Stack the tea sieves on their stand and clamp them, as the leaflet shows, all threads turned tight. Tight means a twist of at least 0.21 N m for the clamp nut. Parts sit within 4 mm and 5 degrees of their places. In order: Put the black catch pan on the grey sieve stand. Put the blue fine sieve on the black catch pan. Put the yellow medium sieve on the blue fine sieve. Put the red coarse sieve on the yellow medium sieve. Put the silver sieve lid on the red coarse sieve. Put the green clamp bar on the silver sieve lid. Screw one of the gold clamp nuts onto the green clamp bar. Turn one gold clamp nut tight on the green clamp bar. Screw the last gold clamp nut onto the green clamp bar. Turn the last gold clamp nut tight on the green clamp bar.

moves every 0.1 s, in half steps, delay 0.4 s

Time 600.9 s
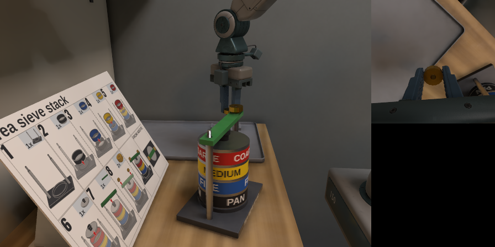C519 R532559444500600500564500423029e586452394

R475478443498462501500
R476478440500462500500
R476480440500464500500
R477480442500462500500
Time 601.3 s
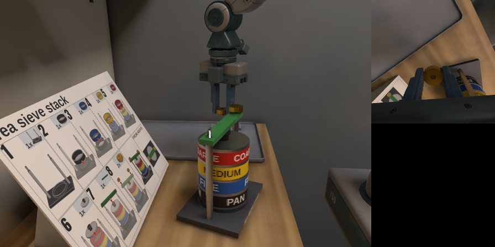C519 R526555431500600500582500443029e588451390

R478480443500462500500
R481478441500462500500
R481478441498464501500
R482478443498464501500
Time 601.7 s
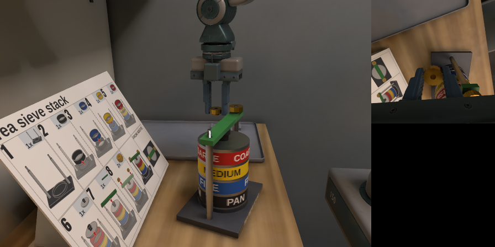C519 R520551419500600500595500468029e590450385

R485480444500462500500
R485482444500462500500
R484482442500462500500
R486482441499462498500
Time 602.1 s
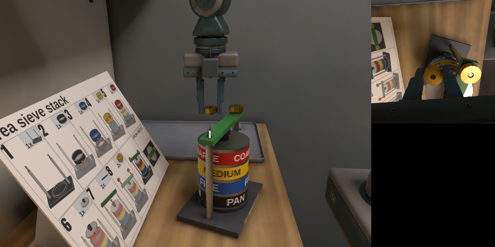C519 R516546407500600500600500495029e591449382

R488482442500462500500
R488486442498464501500
R491490442498464501500
R492496449500468500500
